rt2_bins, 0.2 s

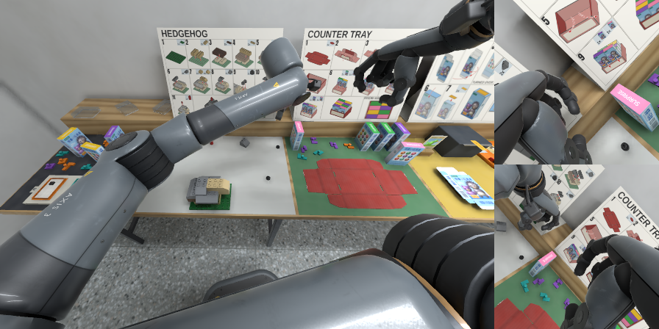R 399 -378 304, -1 -1 -100, 100 1 -1, 23, tips 17 19 108, 26 74 109, 6 44 74, -13 40 66. L 582 -254 162, 0 0 -100, -87 49 0, 15, tips 18 -24 107, 26 -68 109, 6 -44 75, -13 -40 67. Head -14 51. Camera 124 -19 494, 61 -15 -77, -24 -97 0

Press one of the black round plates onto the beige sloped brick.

0 128 128 128 128 128 128 192 128 128 128 128 128 128 128 128 128 128 128 128 125 124 126 127 129 127 215 128 128 128 128 128 128 128 128 128 128 128 128 128 128
